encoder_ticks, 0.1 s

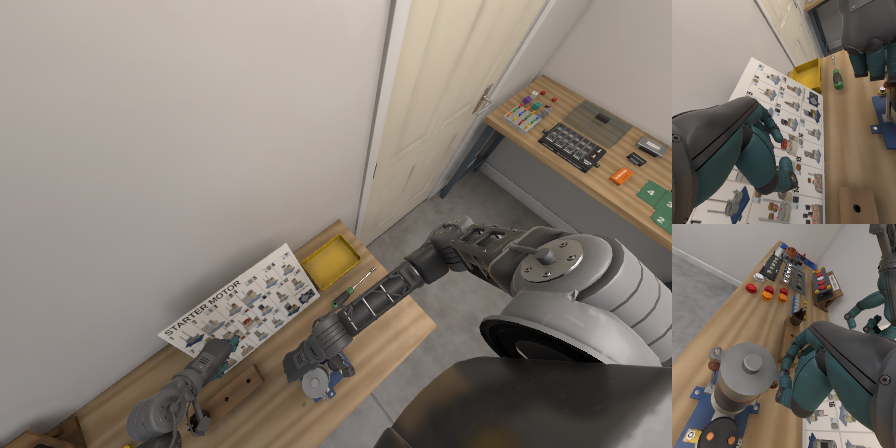R joints 17 31 -80 107 21 -43 8, 233 50 198, -7 2 -100, 34 94 0, 0, tips 16 37 106, 21 57 109, 6 44 70, -10 41 62. L joints 1 36 -29 102 -122 57 132, 401 161 232, 0 0 -100, -34 94 0, 13, tips 17 -27 106, 18 -67 108, 6 -44 74, -10 -40 66. Torso joints 744. Base. Camera 200 -46 1026, 28 -32 -90, -75 -66 0
2243,2398,1142,3268,2292,1554,2144,0,16,37,106,21,57,109,6,44,70,-10,41,62,2059,2458,1717,3211,661,2701,3548,13,17,-27,106,18,-67,108,6,-44,74,-10,-40,66,744,0,0,2048

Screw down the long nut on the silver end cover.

2242,2399,1142,3269,2291,1554,2144,0,19,44,102,20,49,105,6,44,70,-10,41,63,2059,2457,1717,3211,661,2701,3548,13,17,-27,106,18,-67,108,6,-44,74,-10,-40,65,744,0,0,2048
